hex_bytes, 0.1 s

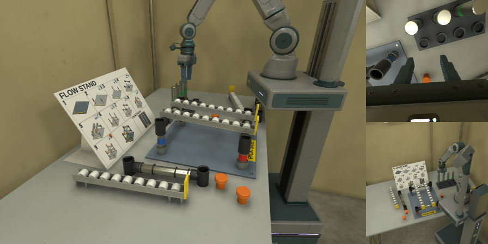R 17 279 1097, -2 100 1, 48 0 88, 50. Base. Camera 1227, 0 43 90, 100 0 0

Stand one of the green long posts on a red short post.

8DD9098177FC7F182E8BD800800800
